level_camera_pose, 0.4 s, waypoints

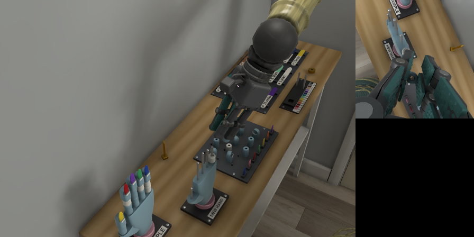R 88 588 613, -40 91 -13, -29 0 96, 16. Camera 791, -2 67 74, 100 3 0
R522647403460591487471500596016

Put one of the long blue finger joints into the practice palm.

R514638393471590469428501569000
